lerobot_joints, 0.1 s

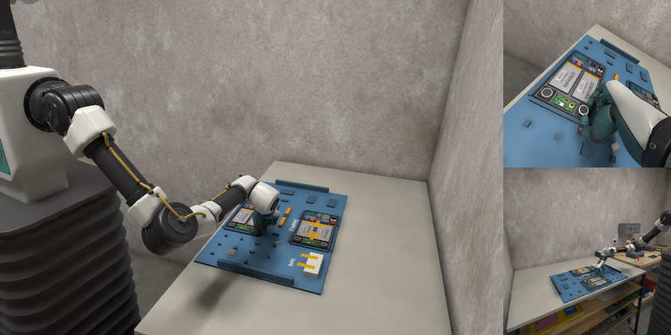R joints -2 44 92 63 -55 -11, 426 -410 15, -5 22 -97, 98 18 0, 11, tips 18 28 107, 18 64 108, 6 45 62, -10 42 56, -22 41 51. Torso joints 458. Base. Camera -434 -900 682, 79 47 -40, 51 -86 0
{"j1.pos": -2.4, "j2.pos": 44.0, "j3.pos": 92.2, "j4.pos": 62.9, "j5.pos": -54.9, "j6.pos": -10.9, "grip.pos": 12, "thumb_x.pos": 18.1, "thumb_y.pos": 28.4, "thumb_z.pos": 107.2, "index_x.pos": 17.6, "index_y.pos": 63.7, "index_z.pos": 108.1, "middle_x.pos": 6.2, "middle_y.pos": 45.3, "middle_z.pos": 62.3, "ring_x.pos": -10.3, "ring_y.pos": 42.1, "ring_z.pos": 56.3, "little_x.pos": -21.8, "little_y.pos": 41.5, "little_z.pos": 51.1, "t1.pos": 457.8, "forward.pos": 0.0, "left.pos": 0.0, "turn_left.pos": 0.0}

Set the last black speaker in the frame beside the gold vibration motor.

{"j1.pos": -2.2, "j2.pos": 43.8, "j3.pos": 91.4, "j4.pos": 63.5, "j5.pos": -54.7, "j6.pos": -11.9, "grip.pos": 0, "thumb_x.pos": 18.7, "thumb_y.pos": 39.1, "thumb_z.pos": 102.1, "index_x.pos": 19.6, "index_y.pos": 52.6, "index_z.pos": 102.2, "middle_x.pos": 6.2, "middle_y.pos": 44.5, "middle_z.pos": 62.8, "ring_x.pos": -10.5, "ring_y.pos": 42.3, "ring_z.pos": 56.0, "little_x.pos": -21.1, "little_y.pos": 40.6, "little_z.pos": 51.7, "t1.pos": 457.8, "forward.pos": -0.1, "left.pos": 0.0, "turn_left.pos": 0.0}
